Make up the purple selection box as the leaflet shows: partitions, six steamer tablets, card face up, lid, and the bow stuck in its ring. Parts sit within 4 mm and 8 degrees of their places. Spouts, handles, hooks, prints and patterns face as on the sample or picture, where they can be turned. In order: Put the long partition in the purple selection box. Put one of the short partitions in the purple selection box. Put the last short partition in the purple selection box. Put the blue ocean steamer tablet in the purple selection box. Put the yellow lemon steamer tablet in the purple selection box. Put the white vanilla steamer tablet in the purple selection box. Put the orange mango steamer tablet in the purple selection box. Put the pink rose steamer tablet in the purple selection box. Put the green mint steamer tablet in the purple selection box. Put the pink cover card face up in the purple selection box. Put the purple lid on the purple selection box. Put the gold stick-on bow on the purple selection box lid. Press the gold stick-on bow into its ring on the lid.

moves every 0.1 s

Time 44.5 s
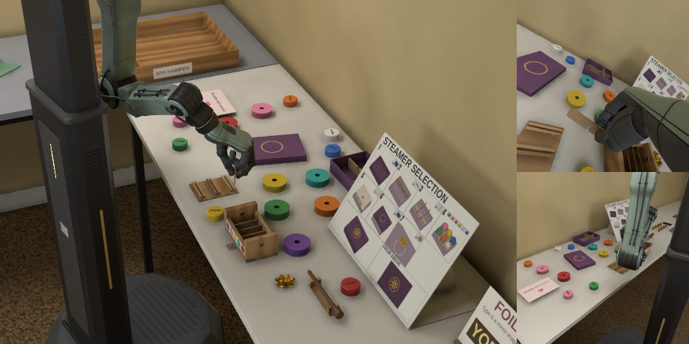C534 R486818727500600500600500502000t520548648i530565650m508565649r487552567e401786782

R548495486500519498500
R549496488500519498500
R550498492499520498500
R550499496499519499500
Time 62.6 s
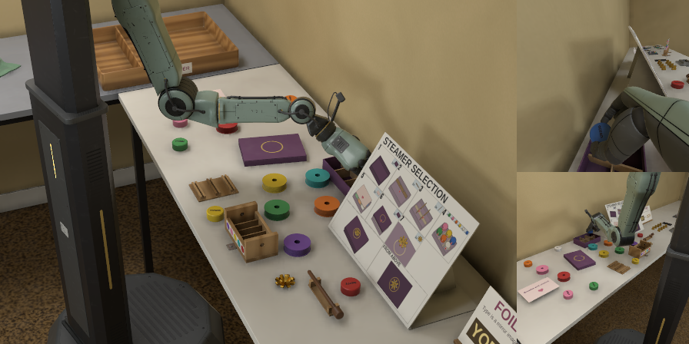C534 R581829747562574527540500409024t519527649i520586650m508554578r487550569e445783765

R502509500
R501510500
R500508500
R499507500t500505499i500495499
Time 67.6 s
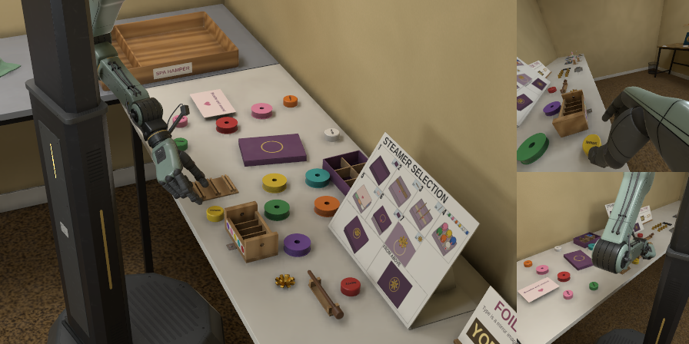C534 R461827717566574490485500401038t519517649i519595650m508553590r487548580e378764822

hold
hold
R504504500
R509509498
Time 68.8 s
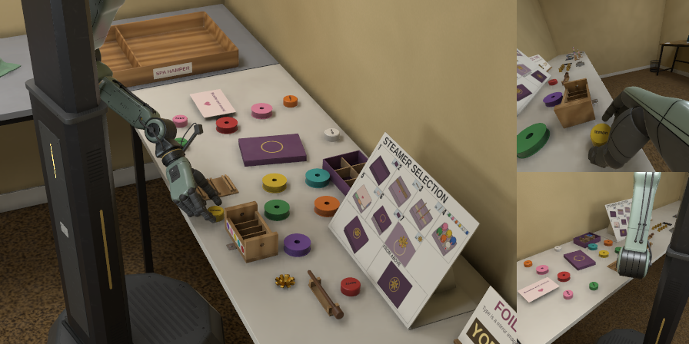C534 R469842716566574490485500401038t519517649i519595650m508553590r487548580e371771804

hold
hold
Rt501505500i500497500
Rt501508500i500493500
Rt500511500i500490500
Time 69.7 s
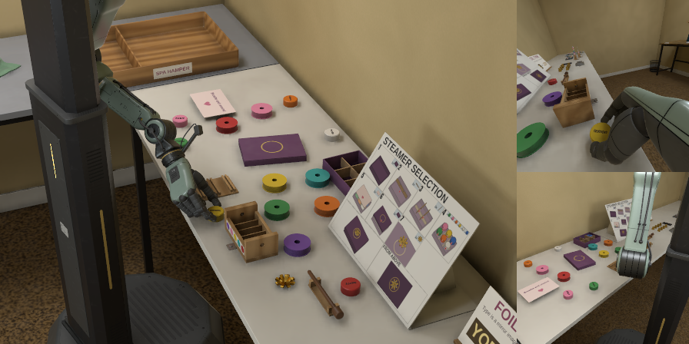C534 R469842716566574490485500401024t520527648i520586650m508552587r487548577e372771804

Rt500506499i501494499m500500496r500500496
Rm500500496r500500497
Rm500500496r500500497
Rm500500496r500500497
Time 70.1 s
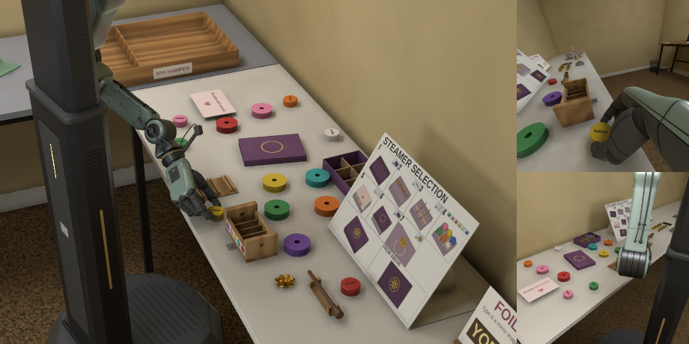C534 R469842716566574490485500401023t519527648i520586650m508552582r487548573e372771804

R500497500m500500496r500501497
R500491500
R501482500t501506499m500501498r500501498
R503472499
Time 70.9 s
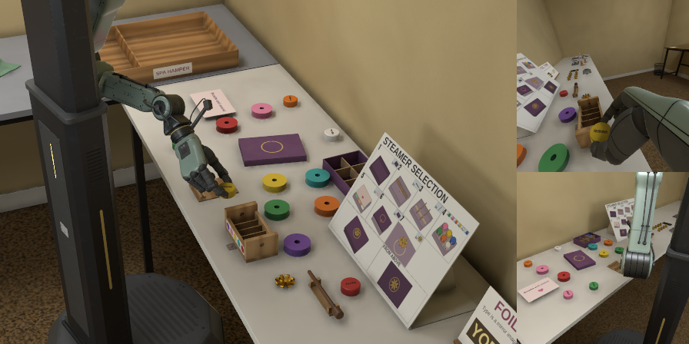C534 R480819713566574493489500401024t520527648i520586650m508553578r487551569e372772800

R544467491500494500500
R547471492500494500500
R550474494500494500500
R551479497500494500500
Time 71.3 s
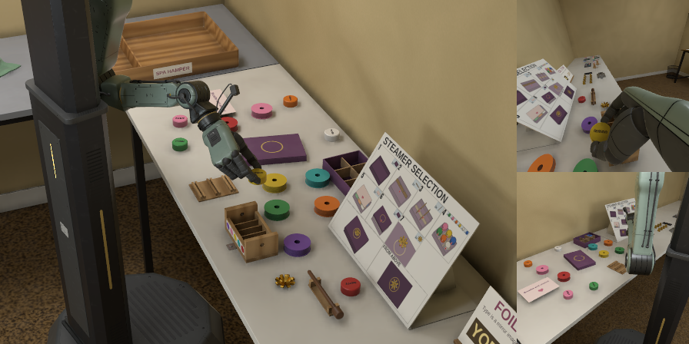C534 R501807710567575498498500400024t520527648i520586650m508553578r487551569e384781785

R552482501500493500500
R553485504500493500500
R553487508500493500500
R552491513500493500500
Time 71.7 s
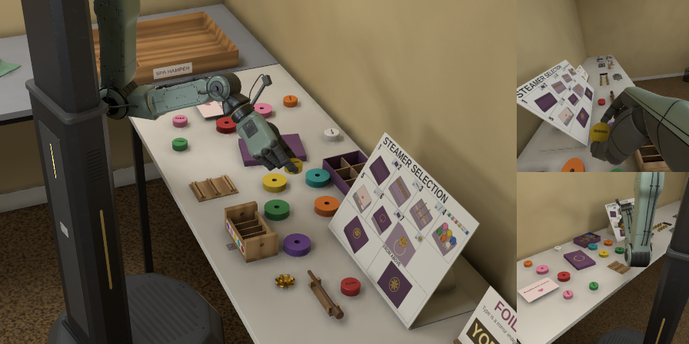C534 R524801713566575505508500400024t520527648i520586650m508553578r487551569e402787773

R551494517500493499500
R550498521500493499500
R548501525500492500500
R545505529501492500500
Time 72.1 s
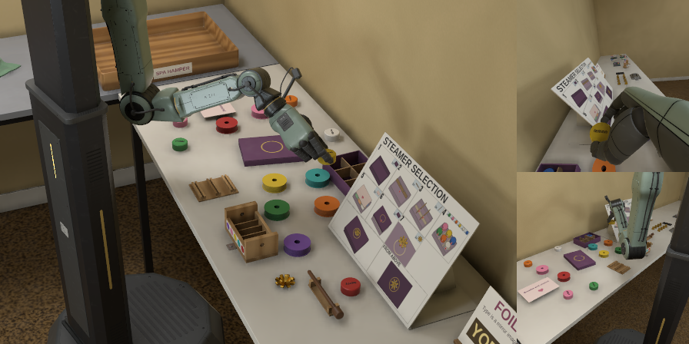C534 R546800723565575512519500402024t520527648i520586650m508553578r487551569e419788766

R542509532501492499500
R539514535500493499500
R535518538500493500500
R531522539500493500500
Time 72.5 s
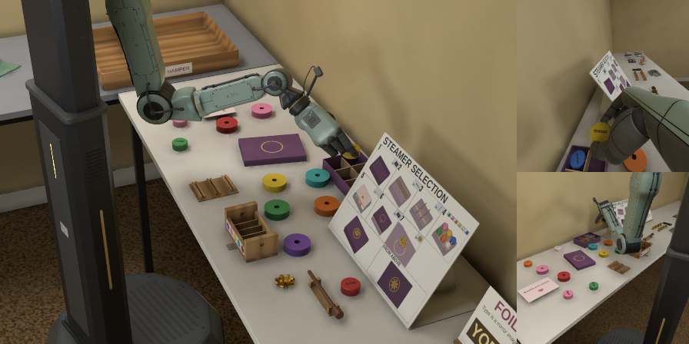C534 R563807740563575519529500404024t520527648i520586650m508553578r487551569e430787765

R527526538500493499500
R523532537501493499500
R519534534501494500500
R514534528500496500500
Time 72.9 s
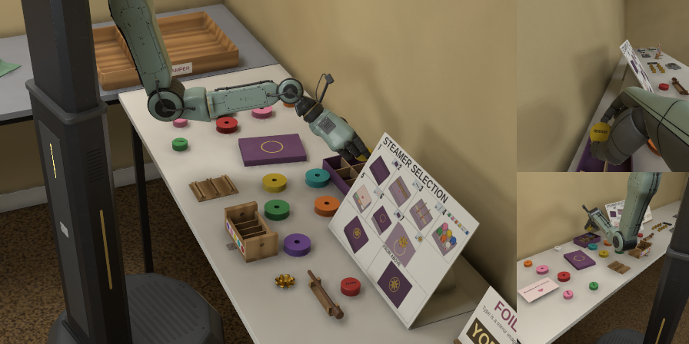C534 R573820755561575525538500407024t520527648i520586650m508553578r487551569e436786767

R509529520500497499500
R504522512500497500500
R502513507
hold
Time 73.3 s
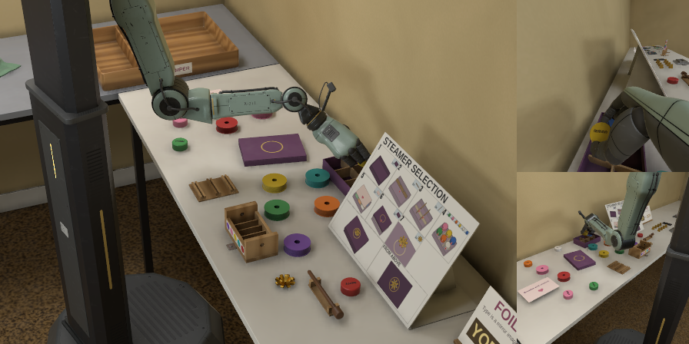C534 R575828761561575527541500409024t520527648i520586650m508553578r487551569e439785768

hold
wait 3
R500505500501500499500
R500509500
R500511500
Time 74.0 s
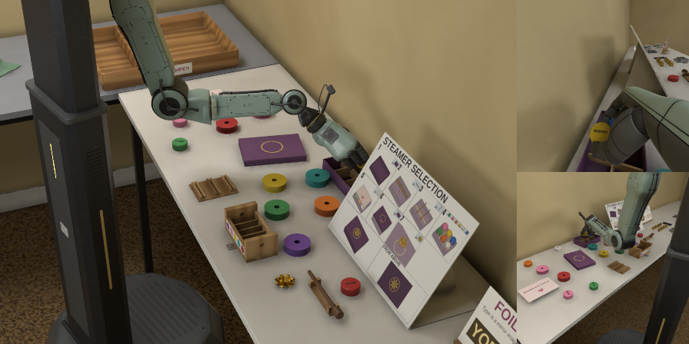C534 R575830761561574527541500409024t520527648i520586650m508553578r487551569e439785768

R500511500
R500510500
R500508500t501504500i500496500
R500505500t500501500i500499500
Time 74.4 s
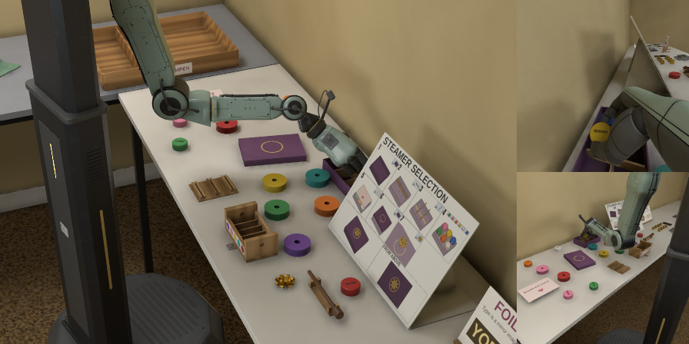C534 R575835761561574527541500409024t520527648i520586650m508553578r487551569e439785768

Rt500499500i500500499
Ri500501500
Rt500499500
Rt500499500i500501500
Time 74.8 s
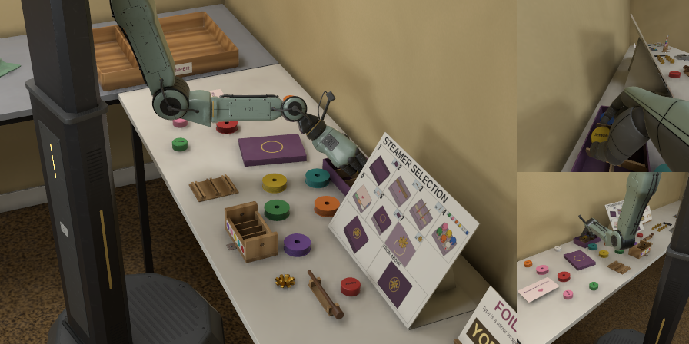C534 R575835761561574527541500409026t520526649i520588650m508553578r487551569e439785768

Rt500496500i500503500m500499504r500499504
Rm500500507r500499506
Rm500500507r500498508
Rm500500507
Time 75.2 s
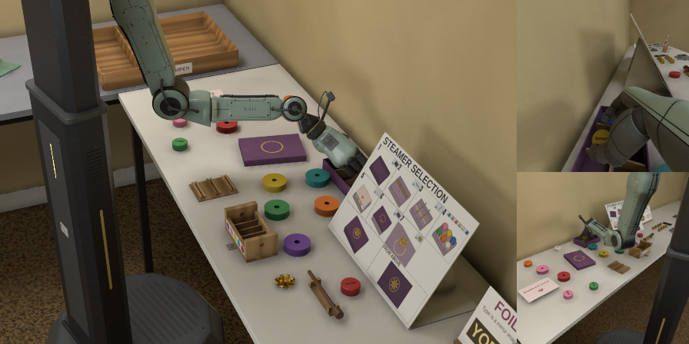C534 R575835761561574527541500409030t519522648i520590650m508553584r487550575e439785768

Rr500499504
Rm500500503
Rm500500502
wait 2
R500494500
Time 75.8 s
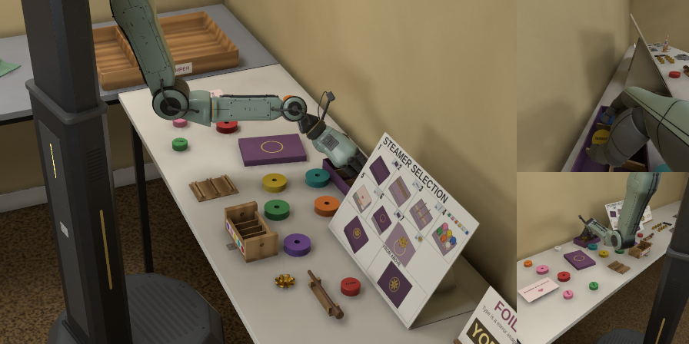C534 R575835761561574527541500409031t519522648i520591650m508552590r487549579e439785768

R499487501t500498500i500502500
R497479504t500495500i500505500
R494475511501499499500
R488481525501497498500
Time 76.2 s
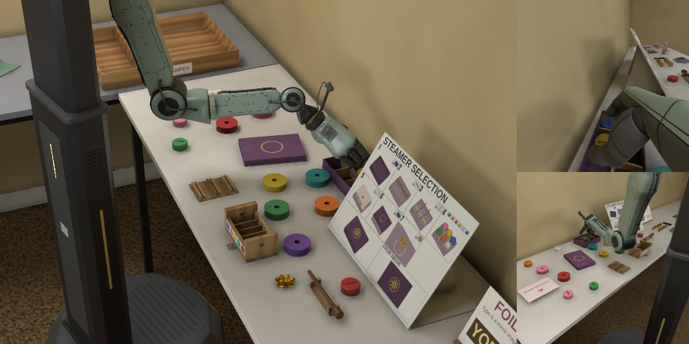C534 R574826763562573528541500409036t519518648i520595650m508552590r487549579e437785769

R480493538501495498500
R477500545501494497500
R477504546501494498500
R477505546501494499500
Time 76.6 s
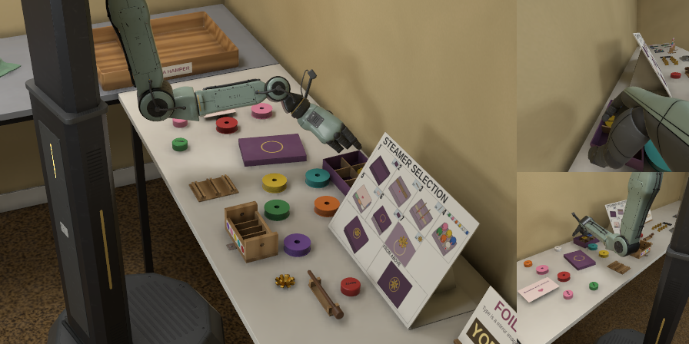C534 R564825781562571533548500412038t519517648i520595650m508552590r487549579e427787770

R477504545501494500500
R477504545500494501500
R478503545499494502500
R481503540499495503500
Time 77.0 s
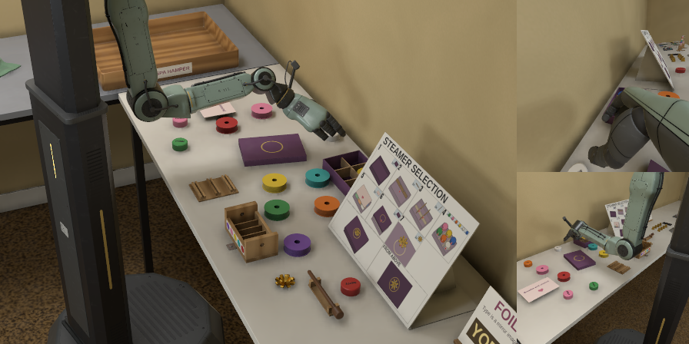C534 R554827801558572538555500416038t519517648i520595650m508552590r487549579e422788770

R484502533499496502500
R489502523499496502500
R493501514
R497500506
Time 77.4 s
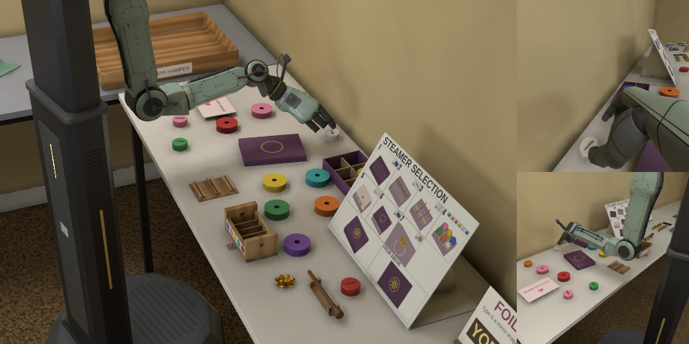C534 R548827812555574539559500419038t519517648i520595650m508552590r487549579e421788771

hold
hold
hold
R504504503
R508508506
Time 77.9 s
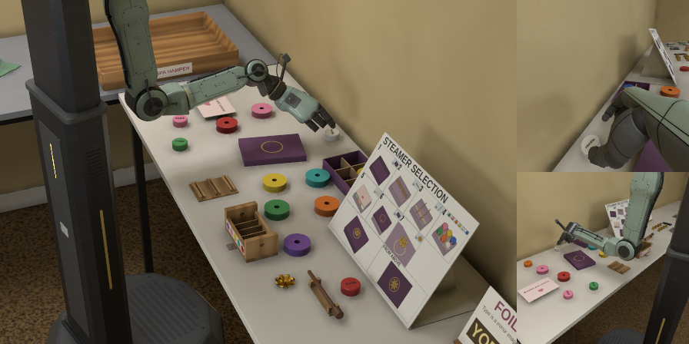C534 R549828813554574540559500419038t519517648i520595650m508552590r487549579e422788771

R514515510
R517520512500499501500
R514522510
R507522505
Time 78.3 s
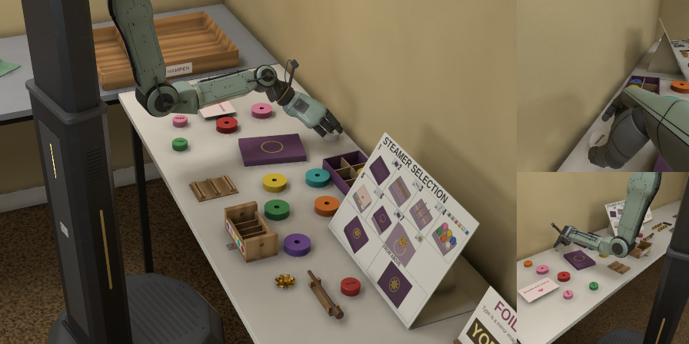C534 R555836818553574540560501420038t519517648i520595650m508552590r487549579e429787775

R502518502
R500512500
R500506500
R500502500
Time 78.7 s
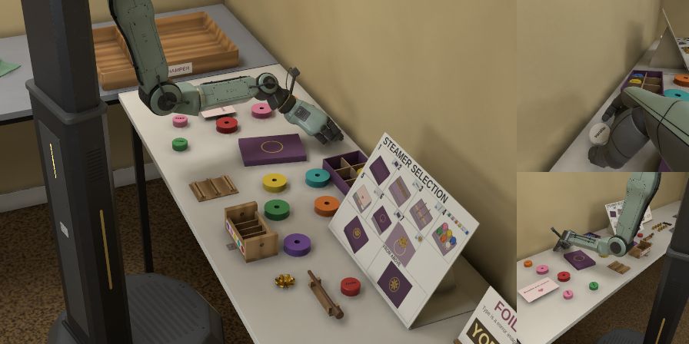C534 R556842818553574540560501420038t519517648i520595650m508552590r487549579e431786776

hold
Rt500503500i500498500
Rt500507500i500495500
Rt500510500i500492500
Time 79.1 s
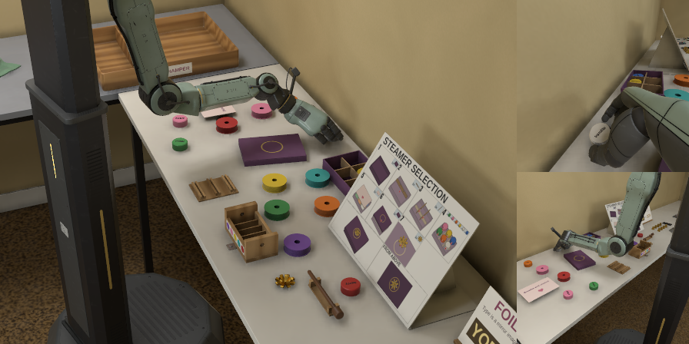C534 R556842818553574540560501420032t519521648i520592650m508552590r487549579e431786776

Rt500510500i500490500
Rt500501500i500498500
Rt501504499i501495499m500500497r500500497
Rt501504499i501495499m500499496
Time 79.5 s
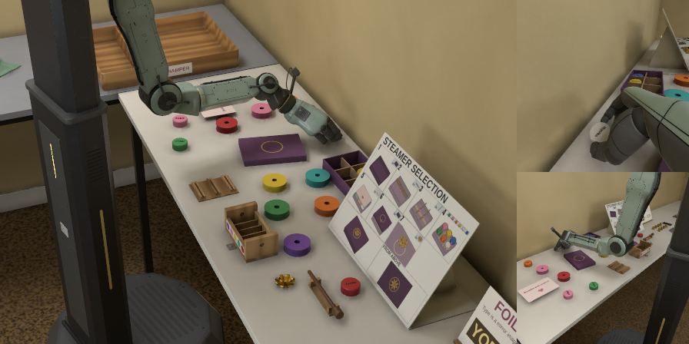C534 R556842818553574540560501420024t520526648i520587650m508553588r487549578e431786776

Rt500506499i500494499r500500496
Rm500500496r500500497
Rm500500496r500500497
Rm500500496r500500497
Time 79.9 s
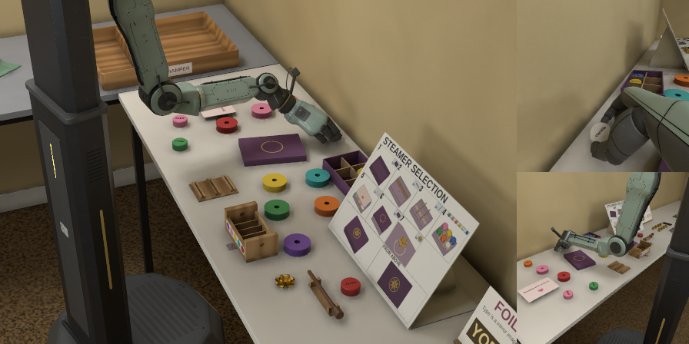C534 R556842818553574540560501420023t519527648i519586650m508552583r487549574e431786776

R500499500m500500496r500500497
R500495500
R500488499m500501497r500501498
R500479497
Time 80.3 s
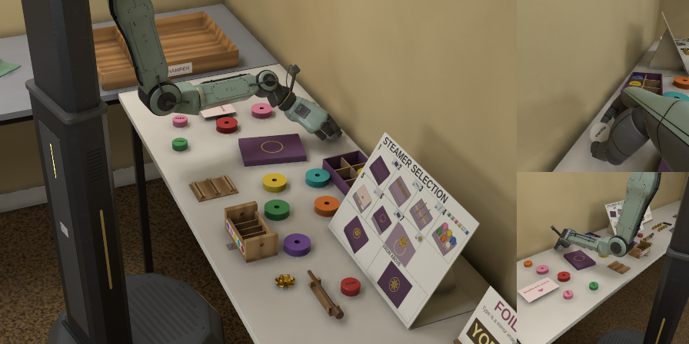C534 R556838818553575540559501420024t519527648i519586650m508553579r487549571e430786776

R501472492500501500500
R504473477500502500500i501494499m500501499r499501499
R506478463500503500500
R506484454500504500500
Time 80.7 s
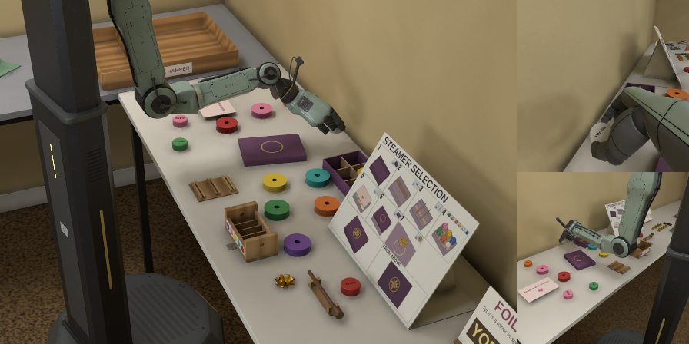C534 R557828806554575538557501418024t519527648i520586649m508554578r486550570e428787773

R507488451500504499500
R507493450500504499500
R507495451500505500500
R508497450500505500500
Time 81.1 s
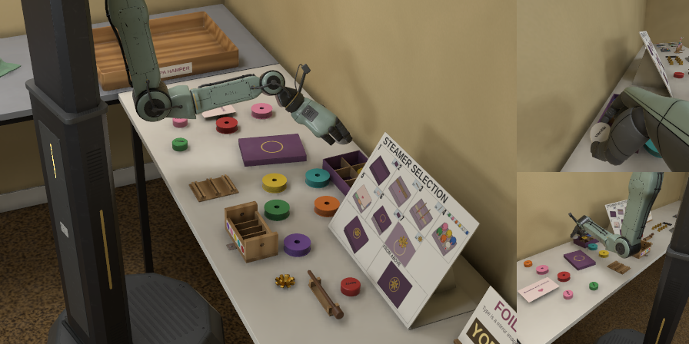C534 R561825784557574535552501414024t519527648i520586649m508554578r486551570e426787770

R508498449499505500500
R507499449499505500500
R507500450500505499500
R507502451500504499500
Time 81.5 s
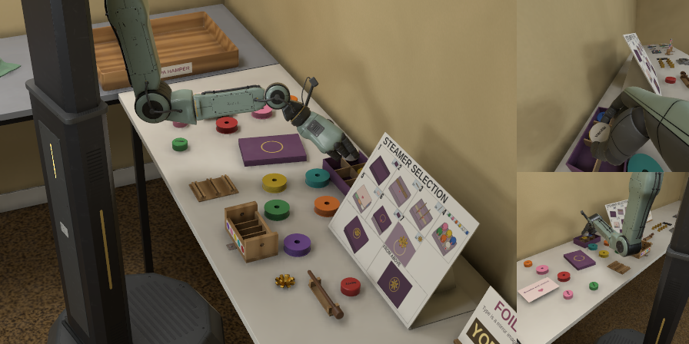C534 R564825761559574532546501411024t519527648i520586649m508554578r486551570e427787768

R507505452499504500500
R506506458499504500500
R505506466499504500500
R503505476
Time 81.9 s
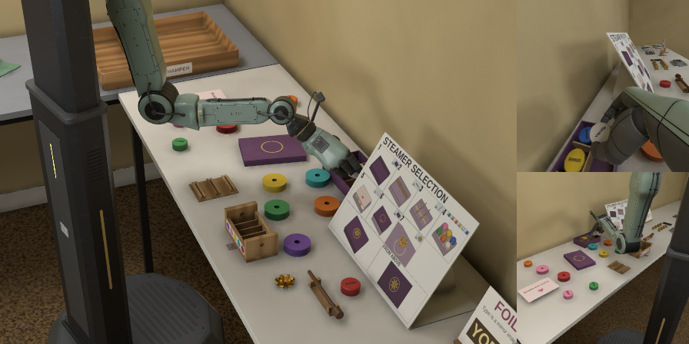C534 R567827744561574528542501409024t519527648i520586649m508554578r486551570e431787765

R502504485500502500500
R501502493
hold
hold
hold
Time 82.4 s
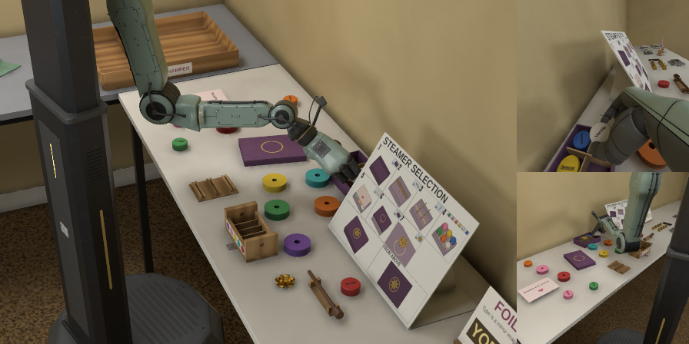C534 R567828741561574528541501409024t519527648i520586649m508554578r486551570e432786765

hold
R499503500499500500500
R499506499
R499508499
R500509500
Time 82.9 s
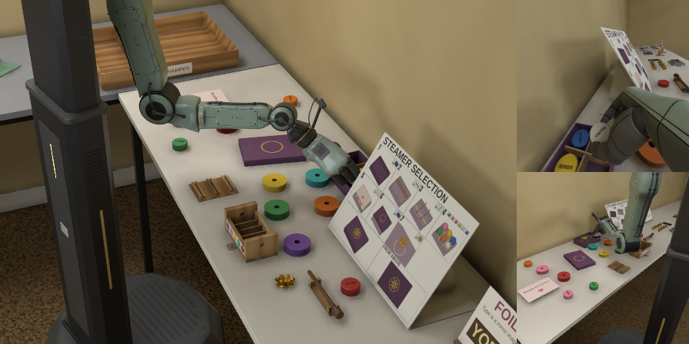C534 R567830741561574527541500409024t519527648i520586649m508554578r486551570e432786765

R499509500
R500506500t501504500i500496500
R500504500t500501500i500499500
Rt500499500i500501500
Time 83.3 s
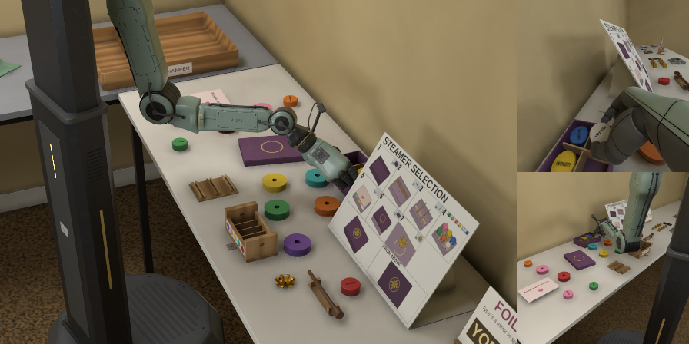C534 R567833741561574527541500409025t519526649i519586650m508554578r486551570e432786765

hold
Rt500499500i500501500
Rt500498500i500502500m500500501r500500501
Rt500497500i500503500m500499506r500499505
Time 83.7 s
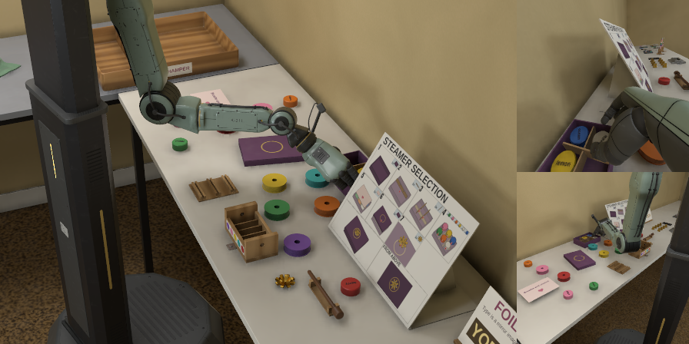C534 R567833741561574527541500409027t519525648i519588650m508554578r486551570e432786765

Rt500497500m500500507r500499506
Rm500500507r500499506
Ri500501500m500500506r501499505
Rr501499504
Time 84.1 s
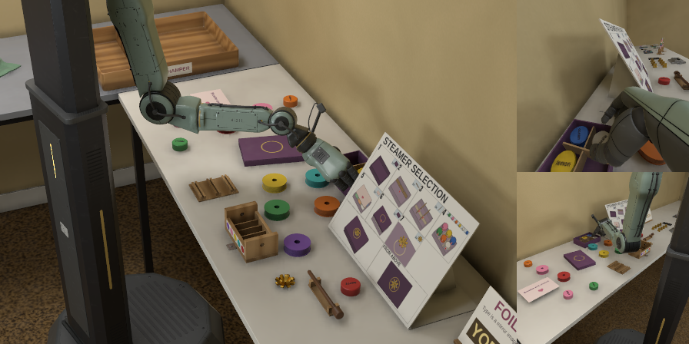C534 R567833741561574527541500409030t519522648i520590650m508553586r486549577e432786765

Rm500499503
hold
hold
R500494500
R499486501t501497500i500502500
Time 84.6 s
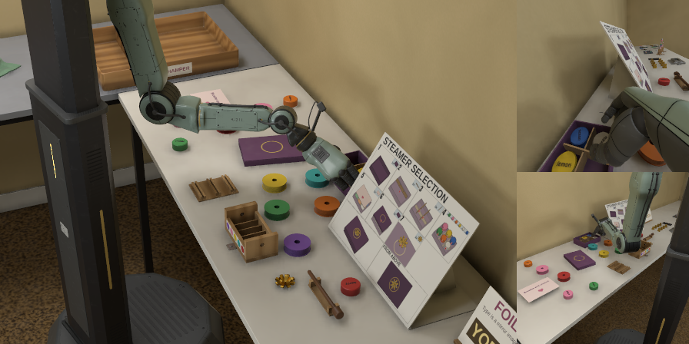C534 R567831741561574527541500409030t519522648i520591650m508552589r487548579e432786765

R497478506t501494500i500505500
R495473513500499499500
R489481528500497499500
R484493543501495499500t500499500
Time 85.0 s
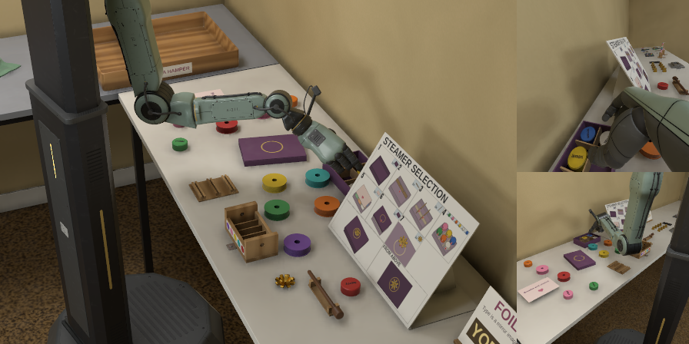C534 R563823750561574529543500410038t520517648i519595650m508552589r487548579e428787766

R482500549501494498500
R481502550501494498500
R481503550501494499500
R481504550501494499500
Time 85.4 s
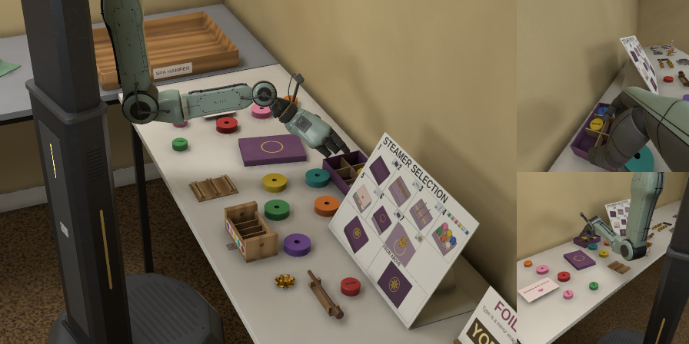C534 R555823772560572534550499414038t520517648i519595650m508552589r487548579e418788768

R481503551502493499500
R481503551502493499500
R481502550501494499500
R481503550501494500500
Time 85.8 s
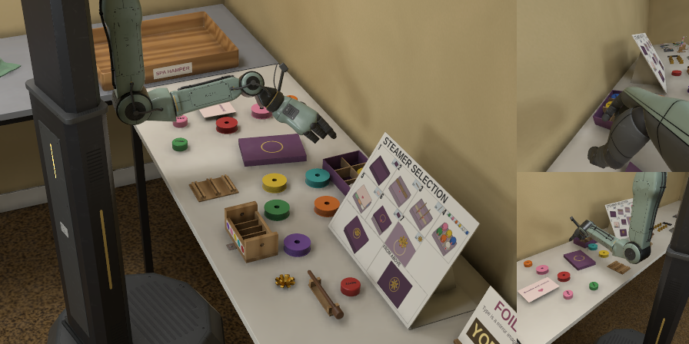C534 R546824794558571540557499418038t520517648i519595650m508552589r487548579e412788766

R482503550501493500500
R482503551500493500500
R481503551500494501500
R481503551500494501500
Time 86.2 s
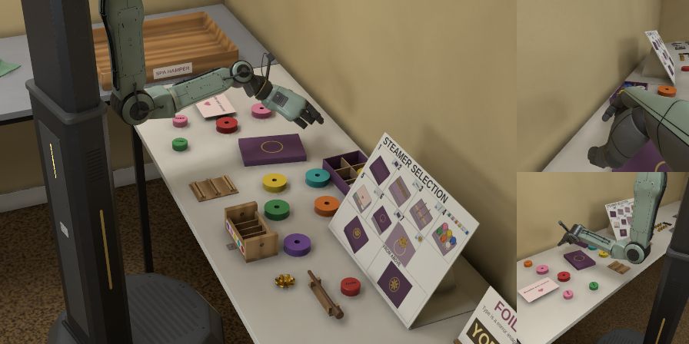C534 R538825817554571545564499423038t520517648i519595650m508552589r487548579e412788766

R482503551500493501500
R482502550500493501500
R482502550500494502500
R482503551500494502500
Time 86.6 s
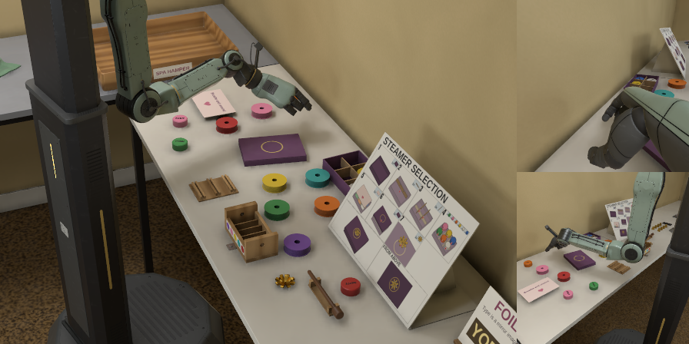C534 R529826839549572548570499429038t520517648i519595650m508552589r487548579e416788769

R482502551499493502500
R482502550499493502500
R484502544499494502500
R487502536499495501500
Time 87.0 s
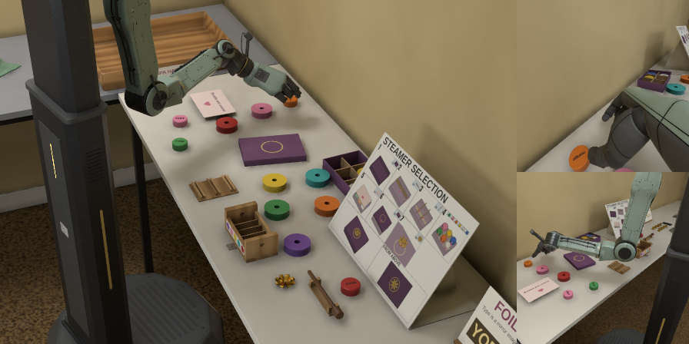C534 R522827859544574551576499435038t520517648i519595650m508552589r487548579e421787776

R491501526500497501500
R494500516500498501500
R497500507
hold
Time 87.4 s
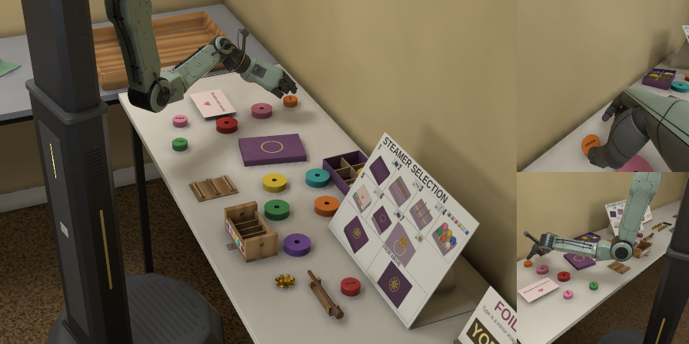C534 R519827865542575552578499437038t520517648i519595650m508552589r487548579e423787780

hold
hold
R503504503
R506508507
